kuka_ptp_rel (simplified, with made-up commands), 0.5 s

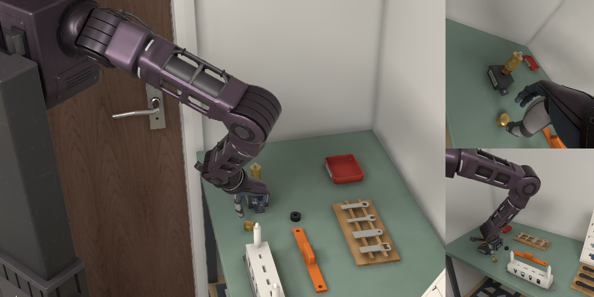R joints 43 67 -114 108 -18 -51 123, 311 -305 919, 0 0 -100, 98 -22 0, 37, tips 13 15 105, 20 64 106, 5 64 105, -9 34 55, -18 33 50. Torso joints 914. Base. Camera -755 -1163 2041, 62 54 -57, 64 -77 -4

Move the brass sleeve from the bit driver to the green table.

PTP_REL {A1 14.10, A2 -0.02, A3 0.64, A4 9.01, A5 18.39, A6 -5.24, A7 -14.09}
GRIP(37.4)
